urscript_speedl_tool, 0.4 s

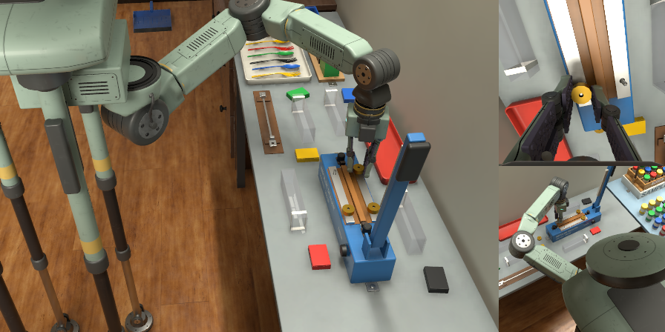R 251 820 951, 0 100 0, -99 0 14, 23. Base. Camera 921, 0 66 76, 100 -1 0

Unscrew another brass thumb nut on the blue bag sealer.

speedl(in_tool([0.001, 0.000, 0.000, 0.00, 0.00, -1.06]), a=5)
rq_move(174)
set_base([0.000, 0.000, 0.000])
